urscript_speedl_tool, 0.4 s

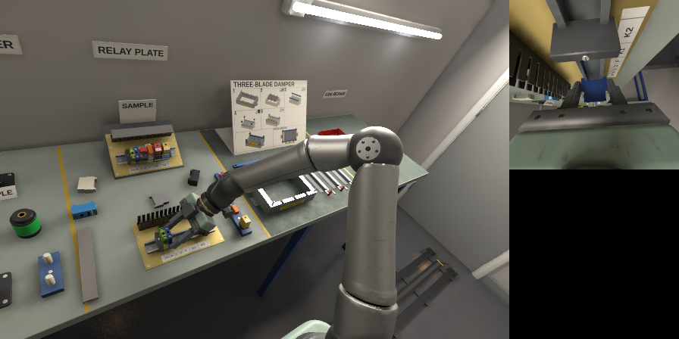R -57 660 431, -60 71 -37, 53 0 -85, 49. Camera 696, 17 64 75, 96 -26 0

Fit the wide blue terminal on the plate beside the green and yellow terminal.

speedl(in_tool([0.004, 0.000, 0.003, 0.00, -0.01, 0.00]), a=5)
rq_move(107)
